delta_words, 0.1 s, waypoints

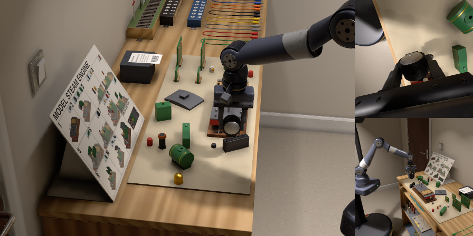R 156 939 1432, -1 100 -1, -100 -1 6, 51. Base. Camera 1904, 0 54 84, 100 0 0

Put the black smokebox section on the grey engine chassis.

R right 3 up 52 away 83 ccw 1 close 10
